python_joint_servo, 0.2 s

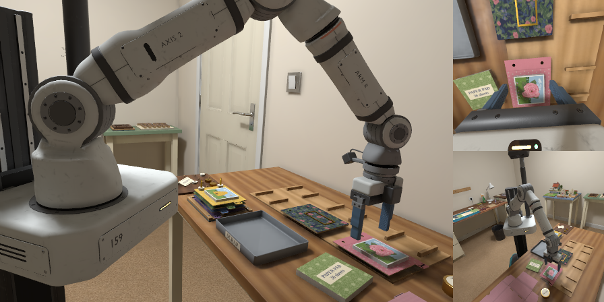R joints -27 50 88 0 42 70, 601 277 64, 0 0 -100, 68 74 0, 88. Torso joints 542. Base. Camera 477 -403 363, -31 93 -22, 94 32 4
arm.servo_j([-0.473, 0.878, 1.534, 0.001, 0.729, 1.215])
arm.gripper.move(0.088)
torso.move(0.542)
base.move(0.000, 0.000, 0.000)

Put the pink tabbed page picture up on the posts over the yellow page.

arm.servo_j([-0.473, 0.904, 1.522, 0.001, 0.714, 1.214])
